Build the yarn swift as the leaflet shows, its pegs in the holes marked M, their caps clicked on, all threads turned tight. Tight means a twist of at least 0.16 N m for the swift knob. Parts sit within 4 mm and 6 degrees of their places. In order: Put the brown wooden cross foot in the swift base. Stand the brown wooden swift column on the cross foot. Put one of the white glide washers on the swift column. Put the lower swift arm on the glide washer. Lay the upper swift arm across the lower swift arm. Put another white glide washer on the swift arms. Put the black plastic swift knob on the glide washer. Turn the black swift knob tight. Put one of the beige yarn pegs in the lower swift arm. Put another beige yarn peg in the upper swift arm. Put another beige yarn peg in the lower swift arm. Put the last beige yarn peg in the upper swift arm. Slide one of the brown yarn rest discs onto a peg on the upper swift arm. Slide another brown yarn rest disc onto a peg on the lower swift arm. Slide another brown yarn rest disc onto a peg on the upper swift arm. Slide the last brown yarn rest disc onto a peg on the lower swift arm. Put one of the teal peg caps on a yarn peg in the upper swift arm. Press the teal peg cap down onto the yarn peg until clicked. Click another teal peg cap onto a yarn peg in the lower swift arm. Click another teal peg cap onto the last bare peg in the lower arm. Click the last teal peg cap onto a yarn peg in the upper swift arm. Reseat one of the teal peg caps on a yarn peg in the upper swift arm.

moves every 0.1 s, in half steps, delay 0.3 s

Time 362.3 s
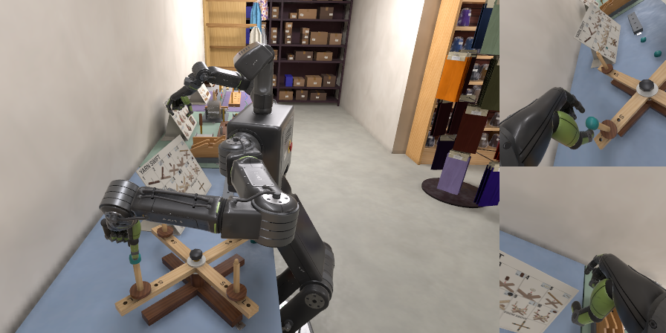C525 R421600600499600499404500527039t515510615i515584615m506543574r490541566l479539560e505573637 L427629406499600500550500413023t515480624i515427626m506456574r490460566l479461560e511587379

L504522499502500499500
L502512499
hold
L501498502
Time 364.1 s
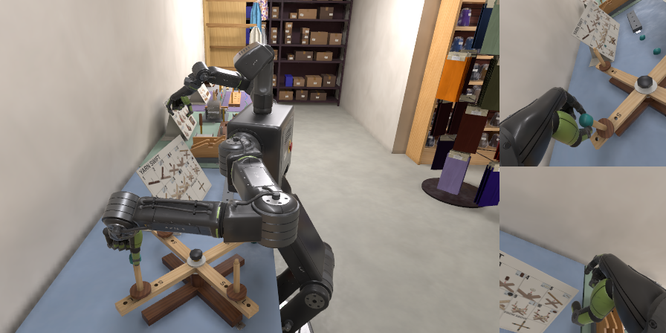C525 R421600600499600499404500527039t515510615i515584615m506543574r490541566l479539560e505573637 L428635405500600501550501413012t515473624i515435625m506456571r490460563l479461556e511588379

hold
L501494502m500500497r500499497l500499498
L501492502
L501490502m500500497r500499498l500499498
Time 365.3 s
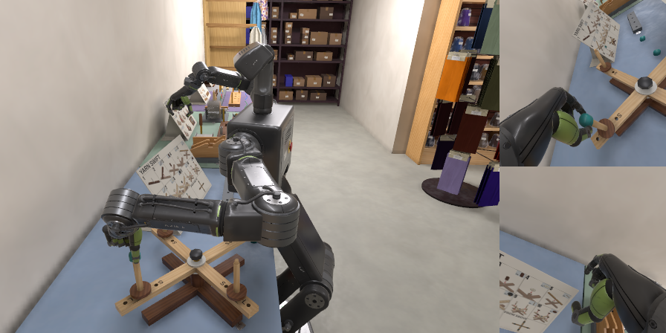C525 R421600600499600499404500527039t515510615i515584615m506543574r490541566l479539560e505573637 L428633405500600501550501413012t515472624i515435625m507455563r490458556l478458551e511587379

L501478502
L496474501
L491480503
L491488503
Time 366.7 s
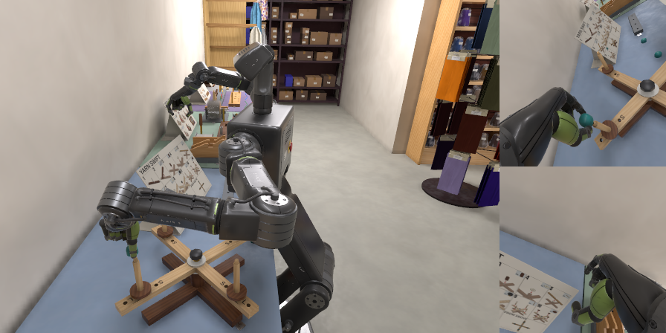C525 R421600600499600499404500527039t515510615i515584615m506543574r490541566l479539560e505573637 L428630406500600501550501413012t515472624i515435625m507455563r490457556l478458551e511588379

L499516503
L501516502
L501512502
hold
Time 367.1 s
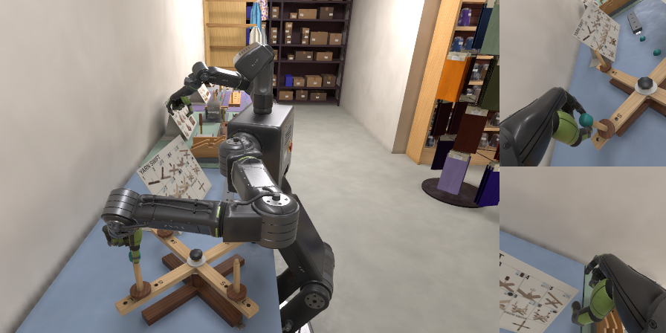C525 R421600600499600499404500527039t515510615i515584615m506543574r490541566l479539560e505573637 L428634405500600501550501413012t515472624i515435625m507455563r490457556l478458551e511588379

hold
Li501511497
Lt501495499i501505499
Lt500501500i500499500
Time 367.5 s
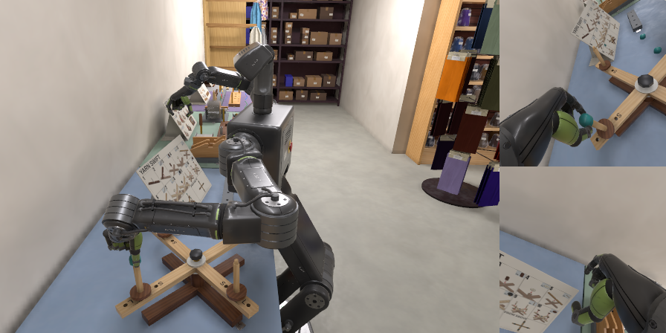C525 R421600600499600499404500527039t515510615i515584615m506543574r490541566l479539560e505573637 L428637406500600501550501413012t515472624i515435625m507455563r490457556l478458551e511588379

Lt500502500i500498500
Lt500503500i500497500
Lt500502500
Lt500501500i500499500
L502496499i500499500m500501505r500502504l500502504
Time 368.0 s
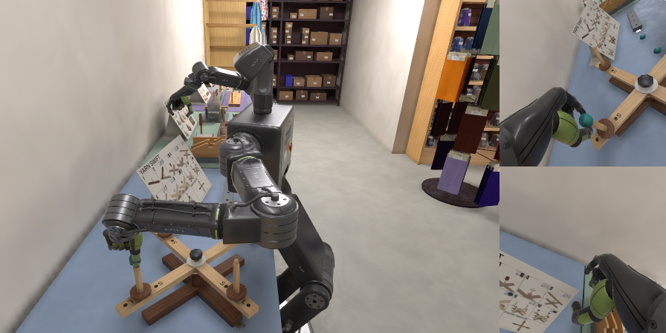C525 R421600600499600499404500527039t515510615i515584615m506543574r490541566l479539560e505573637 L428637406500600501550501413015t515474624i515433625m507455563r490457556l478458551e511588379

L502492499m500502507l500501503
L501486502m500502508r500502507l501502506
L501480502m500500506r500501504
L501474502l500500503
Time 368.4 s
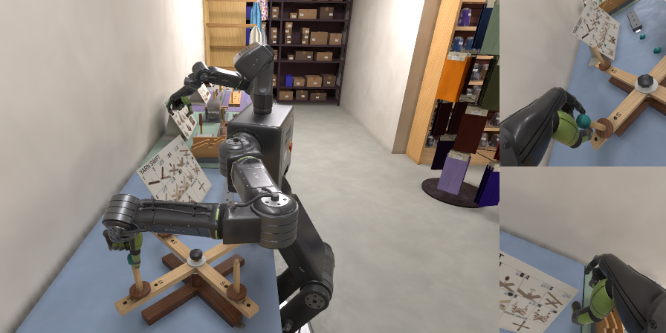C525 R421600600499600499404500527039t515510615i515584615m506543574r490541566l479539560e505573637 L428636405500600501550501413017t515476624i515431626m507456566r490458558l478459553e511588379

L500474500r500500502l500500502
L500480500m500500502r500500502l500500502
Lr500500502l501501502
L503496501r500500502
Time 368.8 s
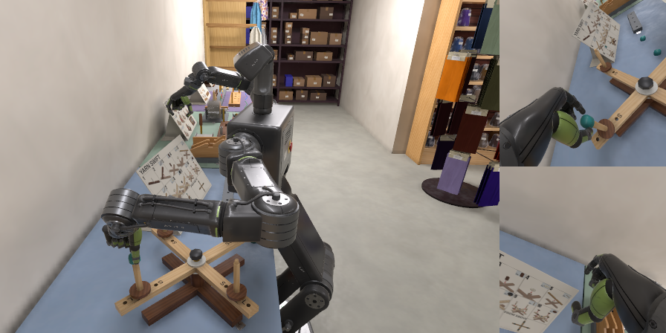C525 R421600600499600499404500527039t515510615i515584615m506543574r490541566l479539560e505573637 L428632406500600501550501413017t515476624i515430626m507457573r490459563l478460557e511588379

hold
Li500502500
L501498502t500489500i501511500
Lt501490498i501511497m500500499r500500499l500500499
Lt500496500i500505500m499500500r500501500l500500501
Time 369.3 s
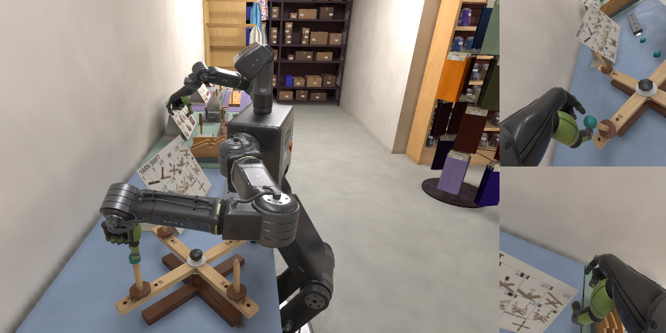C525 R421600600499600499404500527039t515510615i515584615m506543574r490541566l479539560e505573637 L428630406500600501550501413017t515476624i515430626m507457574r490459566l479461559e511587379

Lt500498500i500503500l500500501
Lt499500501i499500501r500500501
Lt500498500i500502500
Lt500497499i500504499l500500499
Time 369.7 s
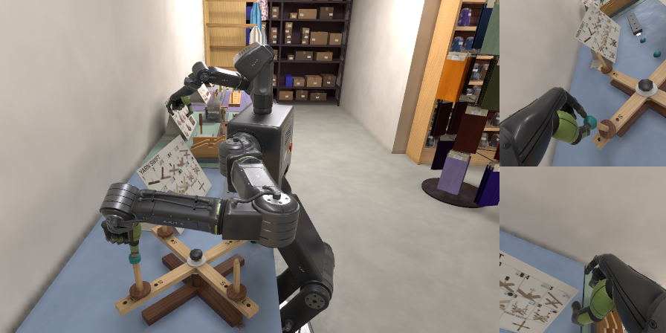C525 R421600600499600499404500527039t515510615i515584615m506543574r490541566l479539560e505573637 L428630406500600501550501413005t515468623i516440625m506457574r490460565l479461560e511587379

Lt502483494i503518493m500500498r500500498l500500498
Lt500499500i500499500m500499500r499500500l500500499
Lt501494498i501505498m500500499r500500499l501500499
Lt500500501i500499501m501500497r500500497l501499497
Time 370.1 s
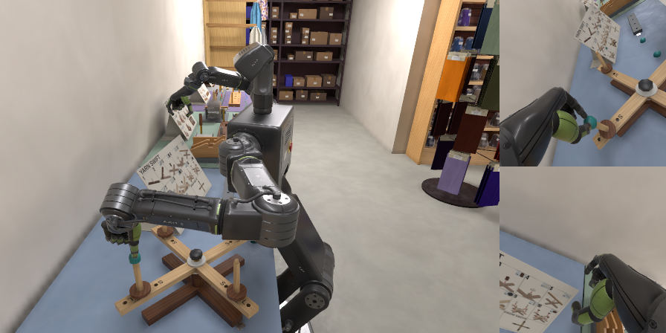C525 R421600600499600499404500527039t515510615i515584615m506543574r490541566l479539560e505573637 L428630406500600501550501413000t516463623i517447624m506457574r490460566l478461559e511587379

Lt500497499i500503499
Li500502499m500500497r500500497
Lt499504502i499494502m500500502r500500502l500501503
Lr500500502l500501503
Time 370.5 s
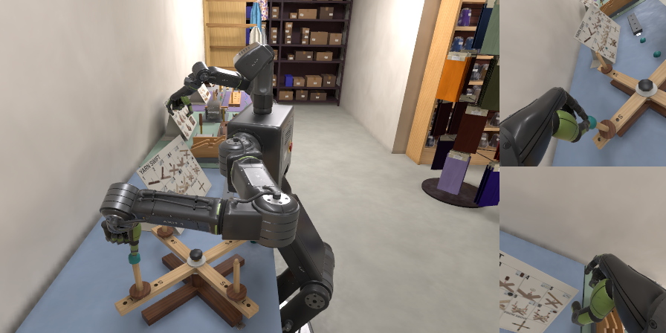C525 R421600600499600499404500527039t515510615i515584615m506543574r490541566l479539560e505573637 L428630406500600501550501413000t516461623i517448624m507457571r490460563l479460557e511587379

L501496502r500500502
Li499497501m500500502r500500502l500500501
hold
L501502502
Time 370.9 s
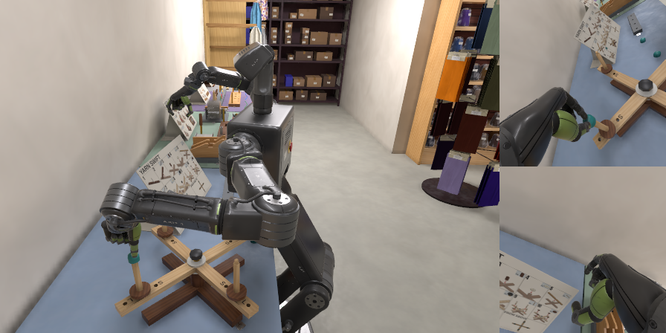C525 R421600600499600499404500527039t515510615i515584615m506543574r490541566l479539560e505573637 L428630406500600501550501413000t515465625i516443625m507457573r490460564l479461559e511587379

L501508502i500499500
L500512500
L499516498
L499520498
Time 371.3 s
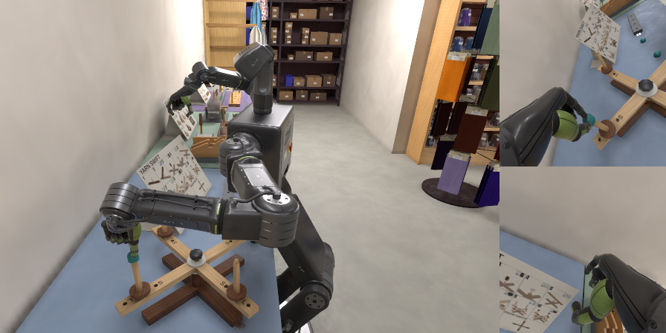C525 R421600600499600499404500527039t515510615i515584615m506543574r490541566l479539560e505573637 L428631406500600501550501413001t515465625i516441626m507457574r490460566l479461559e511587379

L499522498500500500500
L499522498
L501524497i499494502
L501526497i498491503
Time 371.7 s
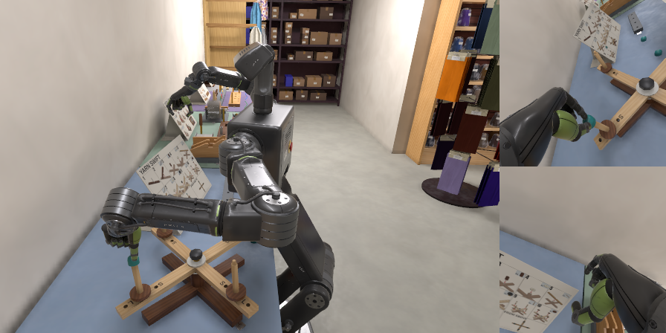C525 R421600600499600499404499527039t515510615i515584615m506543574r490541566l479539560e505573637 L427633406499600501550502414000t515465625i516446624m507457574r490460566l479461559e511588379

L501528497i498489504
L502528495i498487504
L502528495t500499499i497485504
L502520495i497484505
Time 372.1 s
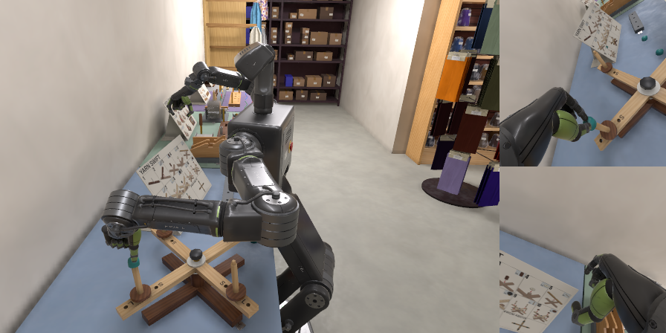C525 R421600601499600499404499527039t515510615i515584615m506543574r490541566l479539560e505573637 L427634406498600502550502414000t515466625i517449623m507457574r490460566l479461559e511588379

L503510497i497483505
L503500497i497483505
L504494499i498487502
L504486501i499491501e500504500
L503480503i499496500
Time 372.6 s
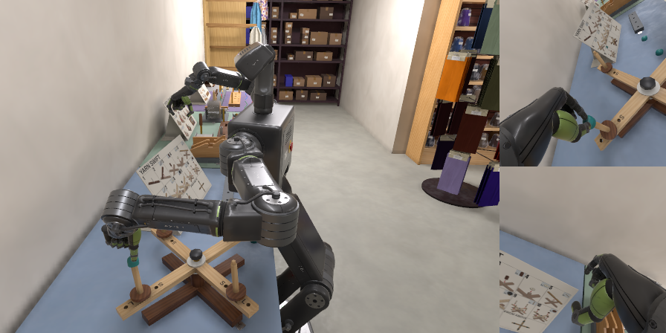C525 R421600600499600499404500527039t515510615i515584615m506543574r490541566l479539560e505573637 L427633406499600501550502414001t515465624i515440626m507457574r490460566l479461559e511588379

L501482504i500501500
Li500505499
Li501508499
Li501508498
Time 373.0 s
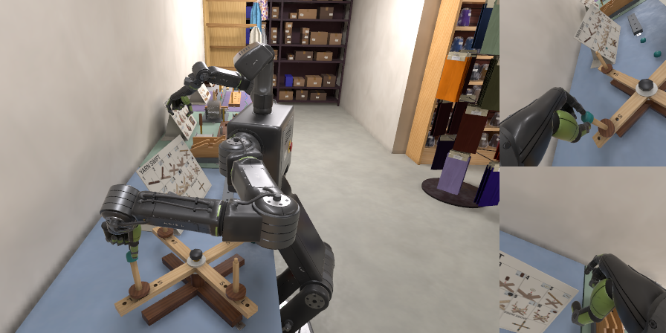C525 R421600600499600499404500527039t515510615i515584615m506543574r490541566l479539560e505573637 L428630406500600501550501413006t515465624i514431628m507457574r490460566l479461559e511588379

Li501506499
hold
hold
hold
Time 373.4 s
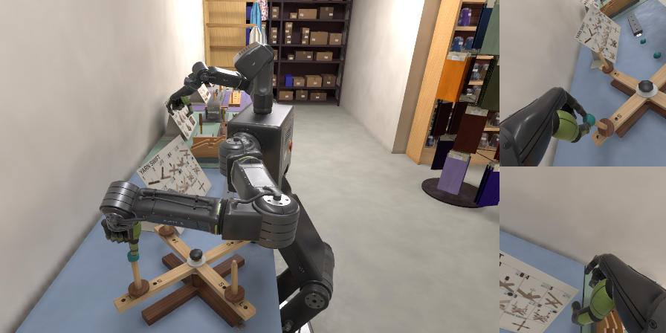C525 R421600600499600499404500527039t515510615i515584615m506543574r490541566l479539560e505573637 L428629406500600501550501413002t515465624i515439626m507457574r490460566l479461559e511588379

hold
hold
hold
hold
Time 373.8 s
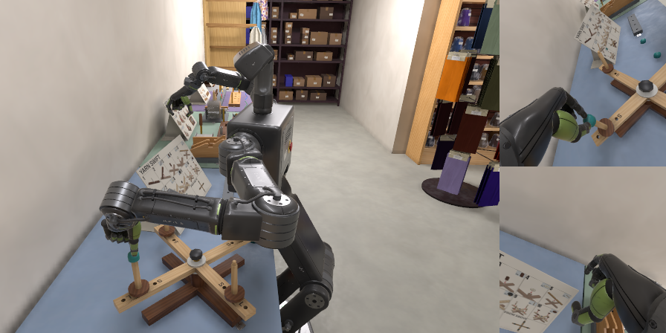C525 R421600600499600499404500527039t515510615i515584615m506543574r490541566l479539560e505573637 L428629406500600501550501413001t515465624i516441626m507457574r490460566l479461559e511588379

Lt500511500i499489499
Lt500515500i499485499
Li499487500
hold
hold
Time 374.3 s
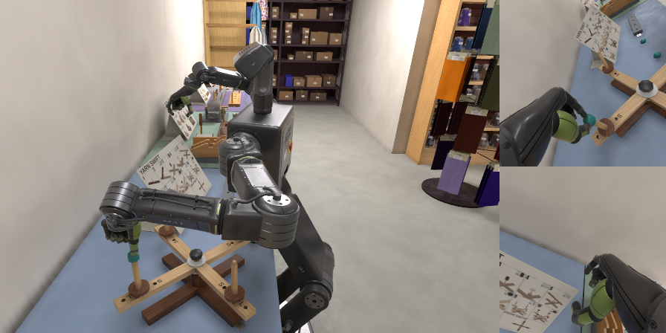C525 R421600600499600499404500527039t515510615i515584615m506543574r490541566l479539560e505573637 L428629406500600501550501413013t515473624i515433625m507457574r490460566l479461559e511588379

hold
hold
hold
hold
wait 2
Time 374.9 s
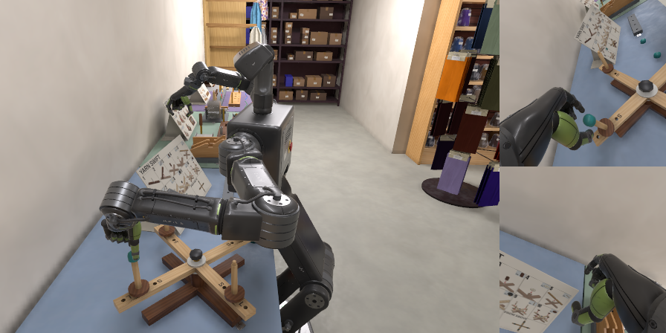C525 R421600600499600499404500527039t515510615i515584615m506543574r490541566l479539560e505573637 L428629406500600501550501413023t515480624i515427626m507457574r490460566l479461559e511588379

hold
L501500502
L499508503
L498514505
L496516506
L496516506
L496516506498500501500
L498512505
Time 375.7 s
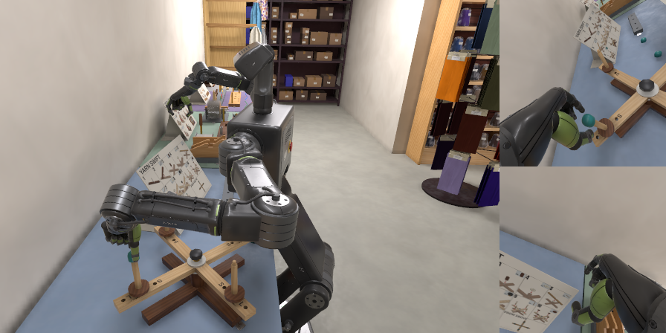C525 R421600600499600499404500527039t515510615i515584615m506543574r490541566l479539560e505573637 L427632406500600501550501413023t515480624i515427626m507457574r490460566l479461559e510588379

hold
hold
L503498501
hold
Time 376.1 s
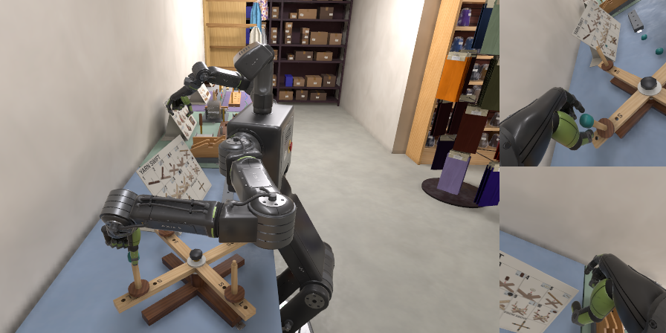C525 R421600600499600499404500527039t515510615i515584615m506543574r490541566l479539560e505573637 L426635407499600500550500413023t515480624i515427626m507457574r490460566l479461559e509588378

Lt500495501i500506500
hold
Lt500495500i500507499
Lt500494500i500507500
Lt500495500
Lt500499500i500501500
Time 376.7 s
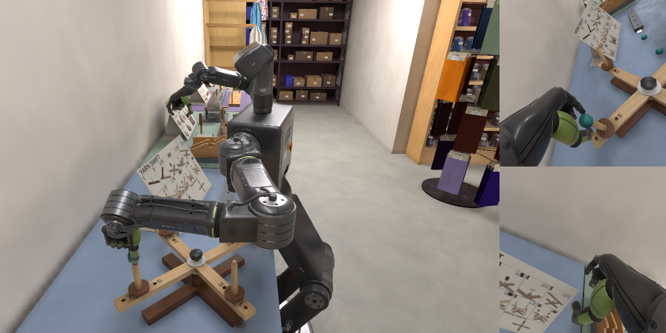C525 R421600600499600499404500527039t515510615i515584615m506543574r490541566l479539560e505573637 L426635407499600500550500413016t515475625i515432626m507457574r490460566l479461559e510588378

Lt501496498i501505498m500500499r500500499
Lt501491497i502509497m500500497r500500497l501499498
Lt501488497i502511497
Lm500500497r500500497l501500497
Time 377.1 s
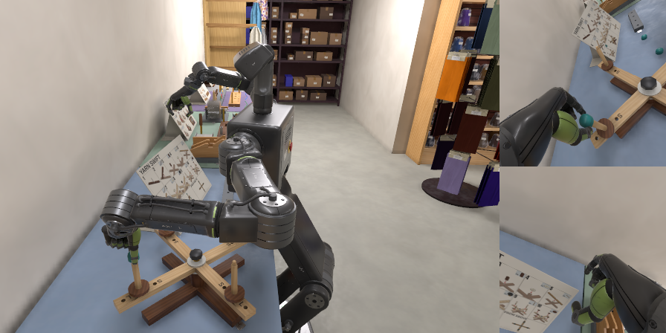C525 R421600600499600499404500527039t515510615i515584615m506543574r490541566l479539560e505573637 L426635407499600500550500413014t515474625i515435626m507457574r490460566l479461559e510588378

Lm500500497r500500497l500500498
Li501511497m500500497l500500498
Lm500500497r500500497l500500498
hold
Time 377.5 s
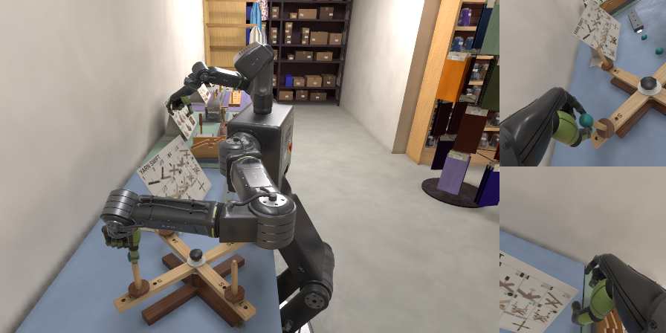C525 R421600600499600499404500527039t515510615i515584615m506543574r490541566l479539560e505573637 L426635407499600500550500413012t515473624i516435625m507456570r490460562l479461556e510588378

Lm500500497r500499497l500499498
hold
L500494500t502489497m500500497r500499498l500499498
L500490500
L501490502m500499498r500499498l500499498
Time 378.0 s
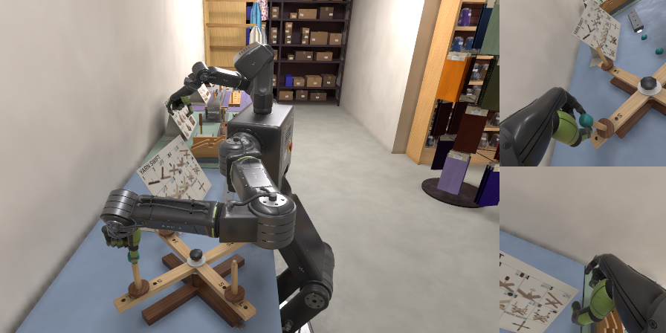C525 R421600600499600499404500527039t515510615i515584615m506543574r490541566l479539560e505573637 L426635407499600500550500413012t515473624i515435625m507456566r490460559l479460554e510588378

L501492502
hold
Lt501489498m500499499r499498499
hold
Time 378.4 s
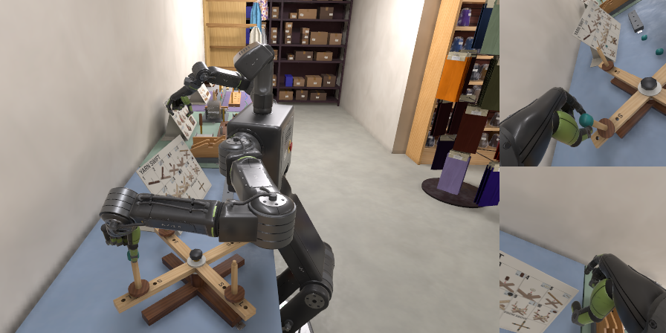C525 R421600600499600499404500527039t515510615i515584615m506543574r490541566l479539560e505573637 L426634407499600500550500413012t516473624i515435625m507456564r490459557l478459552e509588378

hold
L503486501
L501474502
L494474502
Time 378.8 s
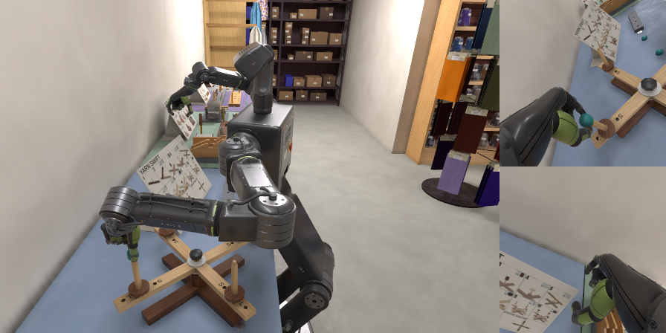C525 R421600600499600499404500527039t515510615i515584615m506543574r490541566l479539560e505573637 L426633407499600500550500413013t515473624i515435625m507455563r490457555l478458551e509588378

L489482504499500498500
hold
hold
hold
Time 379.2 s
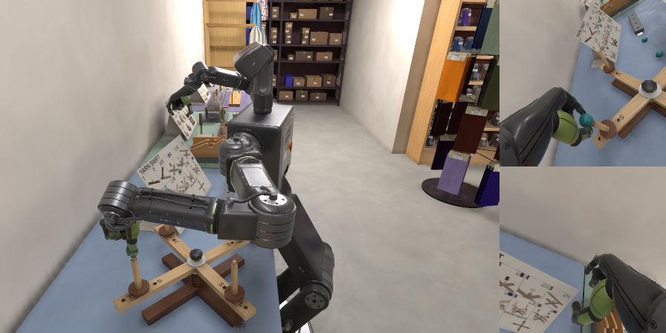C525 R421600600499600499404500527039t515510615i515584615m506543574r490541566l479539560e505573637 L425629407499600500550500413013t515473624i515435625m507455563r490457555l478458551e508587378

hold
L506512500501500502500
L510524499501500504500
L508524499
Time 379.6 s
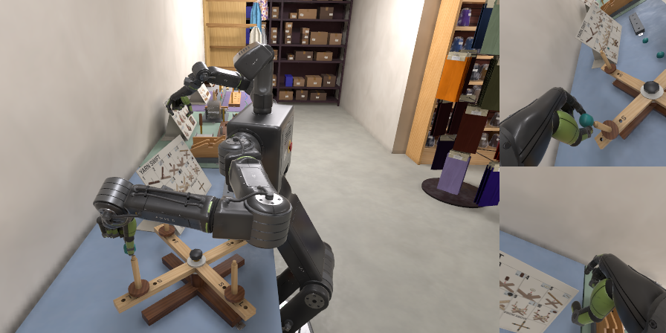C525 R421600600499600499404500527039t515510615i515584615m506543574r490541566l479539560e505573637 L425629408500600500550500413013t515473624i515435625m507455563r490457555l478458551e507587378

L504520501
L503518501
L501516502
L501508502t500489497
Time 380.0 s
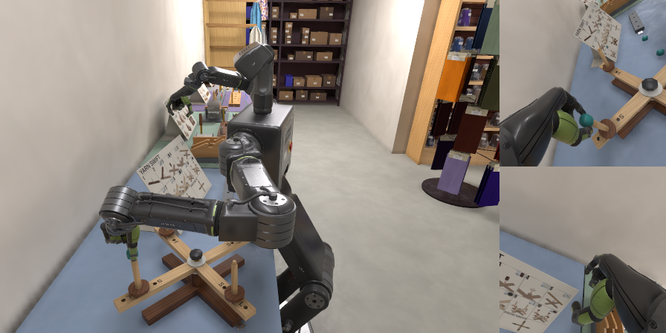C525 R421600600499600499404500527039t515510615i515584615m506543574r490541566l479539560e505573637 L426634407499600501550501413013t515473624i515435625m507455563r490457555l478458551e510588378

hold
hold
hold
Lt500495499i501506499
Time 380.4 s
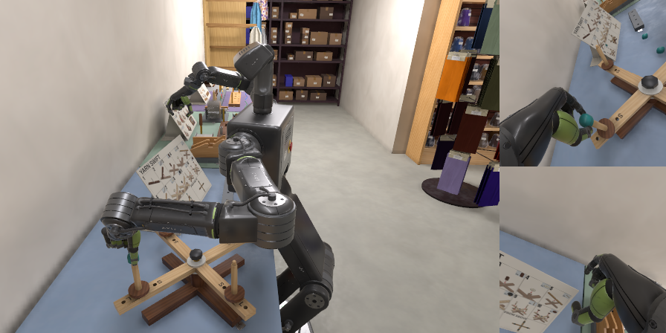C525 R421600600499600499404500527039t515510615i515584615m506543574r490541566l479539560e505573637 L426636407499600501550501413013t515473624i515435625m507455563r490457555l478458551e510588378

Lt501500500i500501500
Lt500502500i500498500
Lt500503500i500497500
hold
hold
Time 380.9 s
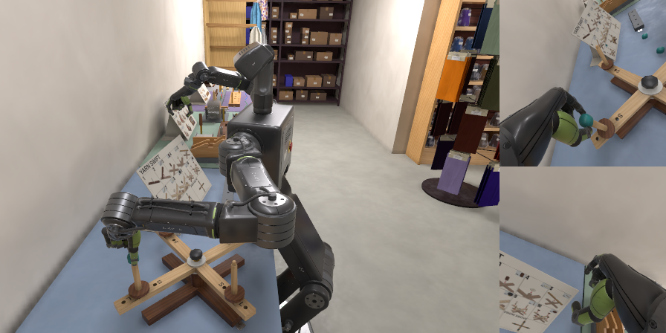C525 R421600600499600499404500527039t515510615i515584615m506543574r490541566l479539560e505573637 L426636407499600501550501413015t515474624i515434626m507455563r490457555l478458551e510588378

Li500499500m500501505r500501502l500500502
Lm500501506r500502506l500501504
L500496500i500499500m499500506r500502504l501502506
L500494500m499500503r500501507l501501504
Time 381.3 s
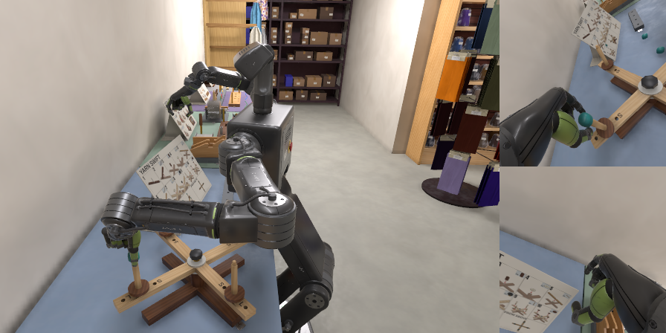C525 R421600600499600499404500527039t515510615i515584615m506543574r490541566l479539560e505573637 L426636407499600501550501413018t515476624i515432626m507455564r490457556l478458551e510588378

L501488502m500500502r500501505
L503480501m500500502r500501505l500500502
L503476501m500500502r500500502
L503474501m500500502r500500501
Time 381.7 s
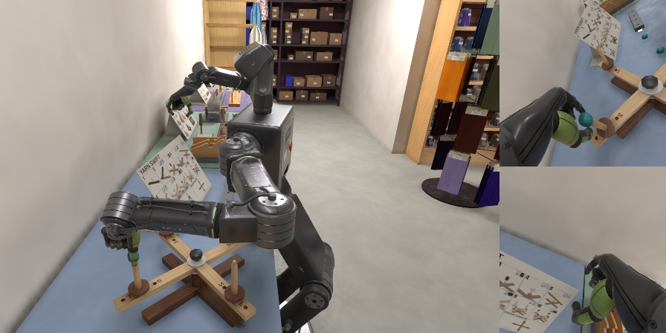C525 R421600600499600499404500527039t515510615i515584615m506543574r490541566l479539560e505573637 L426635407499600501550501413018t514476624i515430626m506456569r490459564l478460557e510588378

L501480502m500500502l501500501
L500490500m500500502
Lm500500502
Ll500501501
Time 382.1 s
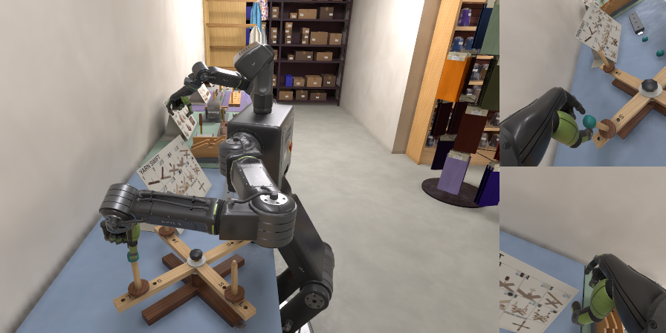C525 R421600600499600499404500527039t515510615i515584615m506543574r490541566l479539560e505573637 L426631407499600501550501413018t514476624i515430626m506456572r490460566l478460558e510587378

Lm500500501
Lt501488500i501511500
L501496502t501490498i501510498r500500499l500500499
Lt500496500i500505500r500500501l501500500
Lt500497500i500503500r500500501
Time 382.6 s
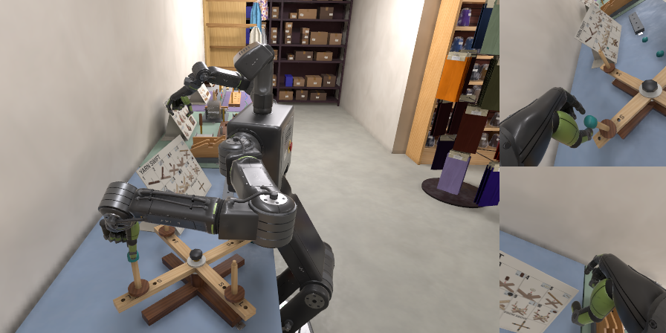C525 R421600600499600499404500527039t515510615i515584615m506543574r490541566l479539560e505573637 L426631407499600501550501413015t515474624i515432626m506456574r490460566l478461560e509587378

Lt500500501
Lt500497500i500503500
Lt501491497i502511496r500500499l500500499
Lt502478491i504523490m500500497r500500497l500500498
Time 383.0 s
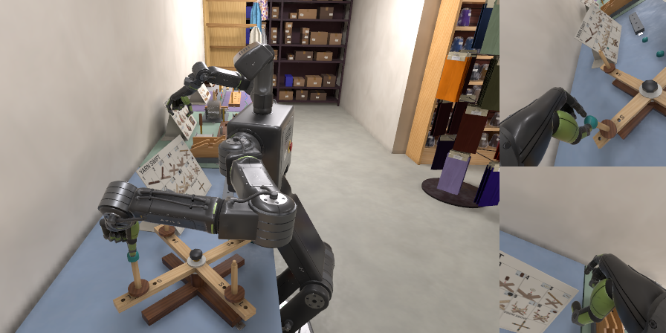C525 R421600600499600499404500527039t515510615i515584615m506543574r490541566l479539560e505573637 L426630407499600501550501413004t515467624i516440626m506456574r490460567l479461560e509587378

Lt500496499i501504499m500501500r500500499l500500499
Lt500498500i499500500m500501498r500500498l500500499
Lt500497500i499502500m500500498r500499498l500499498
L503496501t499504502i498494502m500500502r500500501l500500501
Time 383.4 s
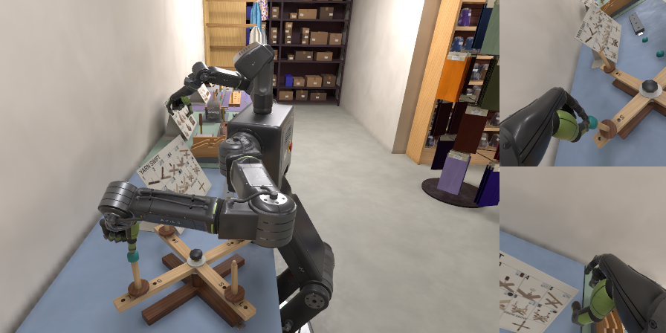C525 R421600600499600499404500527039t515510615i515584615m506543574r490541566l479539560e505573637 L426630407499600501550501413000t516460622i518449623m506456572r490460565l479461558e509587378

L503500503m500500502
L501506502t500504501r500500502l500500502
L500512500i499496501m500500501r500500501
L499516498
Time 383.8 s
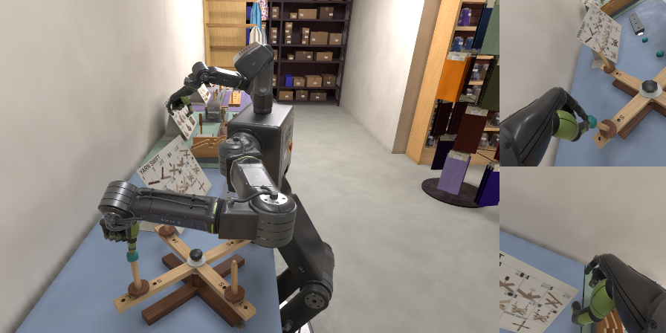C525 R421600600499600499404500527039t515510615i515584615m506543574r490541566l479539560e505573637 L426630407499600501550501413000t515463624i516444625m506457573r490460565l479461559e510587378

L499520498
L497522499e499510498
L499524498i499496501
L501526497i499494502
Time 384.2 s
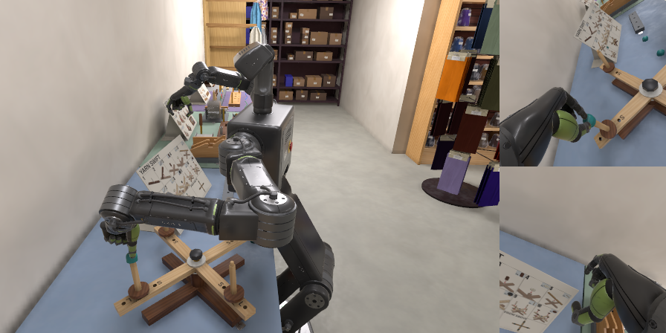C525 R421600600499600499404500527039t515510615i515584615m506543574r490541566l479539560e505573637 L426633407498600501550502413000t515465624i516444625m507457574r490460566l478461559e509587378

L501528497i499491503
L501532496i498488503
L502534495i498486504
Li497483505
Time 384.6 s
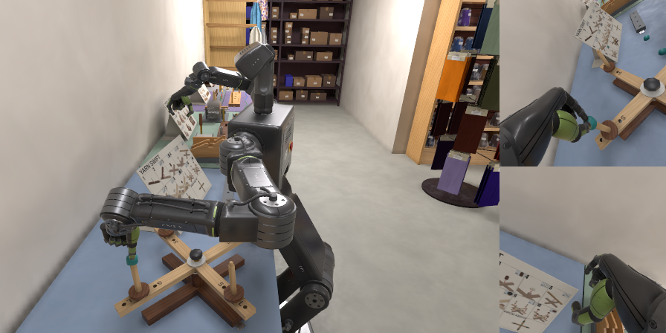C525 R421600601499600499404499527039t515510615i515584615m506543574r490541566l479539560e505573638 L425634408497600501550503414000t515465624i517449623m507457574r490460566l478461559e509589378

L504524494i497482506
L502514495i497480506
L503506497i497480505
L504498499i498483503
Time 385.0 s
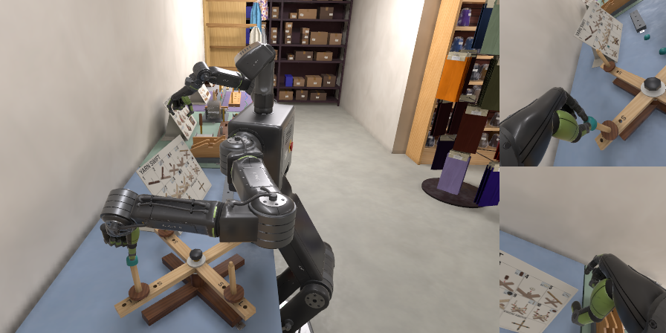C525 R421600601499600499404499527039t515510615i515584615m506543574r490541566l479539560e505573637 L425634408497600501550502414000t515465624i517448623m506457574r490460566l478461559e509589378

L504490501i498488502
L503482501i499492501
L503480503i500499500
L501486504i501508499
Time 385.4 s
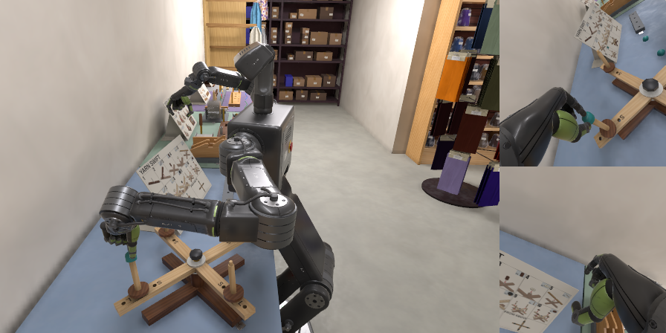C525 R421600600499600499404500527039t515510615i515584615m506543574r490541566l479539560e505573637 L426632407498600501550502413006t515465624i514430628m507457574r490460566l478461559e510588378

Li502511498
Li501511498
hold
hold
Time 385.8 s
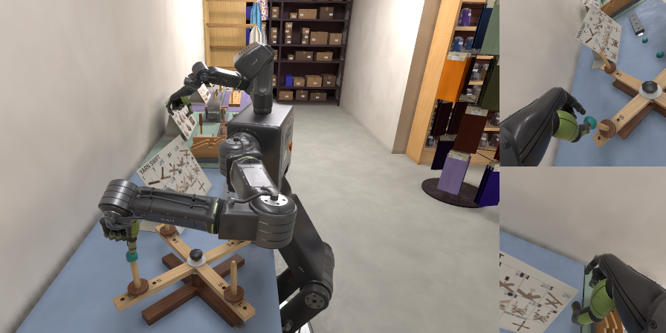C525 R421600600499600499404500527039t515510615i515584615m506543574r490541566l479539560e505573637 L426629408499600501550501413004t515465624i515435627m507457574r490460566l478461559e509588378

hold
hold
hold
hold
